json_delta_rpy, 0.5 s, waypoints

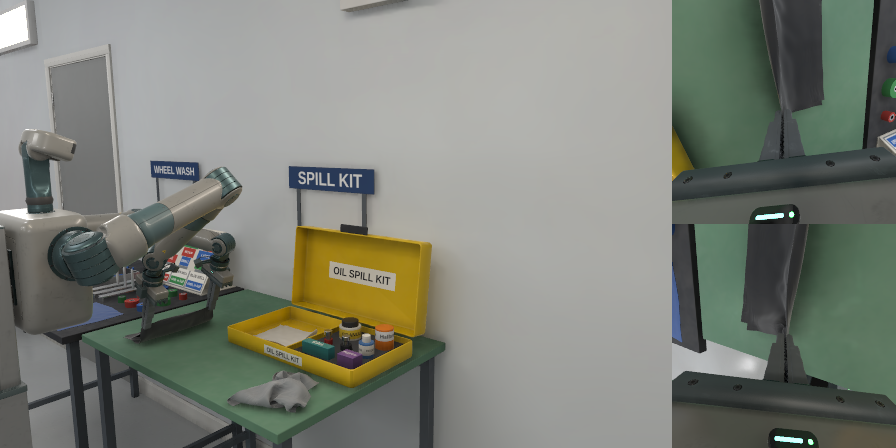R 392 114 77, 0 36 -93, 0 -93 -36, 2. L 652 114 78, 0 36 -93, 0 93 36, 2. Base. Camera -503 -1559 697, 73 66 -16, 67 -74 -1

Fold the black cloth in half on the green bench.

{"right": {"position": {"x": -0.4, "y": -55.7, "z": -43.3}, "rotation": {"roll": 1.0, "pitch": 0.4, "yaw": 0.0}}, "left": {"position": {"x": 0.6, "y": -55.2, "z": -42.4}, "rotation": {"roll": 0.7, "pitch": -0.1, "yaw": 0.0}, "grip": 0.00}, "base": {"forward": -0.1, "left": 0.0, "turn_left": 0.0}}
